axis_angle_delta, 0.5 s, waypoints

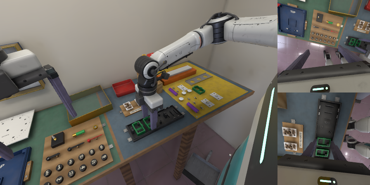R 411 -146 29, -1 1 -100, -93 37 1, 60. L 478 156 243, 0 0 -100, 0 -100 0, 128. Base. Camera 179 126 474, 56 -55 -62, -74 -66 -9

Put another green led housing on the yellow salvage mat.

right position: -0.1 -0.8 3.9; rotation: -0.20 -0.49 0.85 0.4; gripper: 4.4
left position: 0.0 0.0 0.0; rotation: 0.06 -0.99 -0.13 0.2
base: 0.0 0.0 0.0
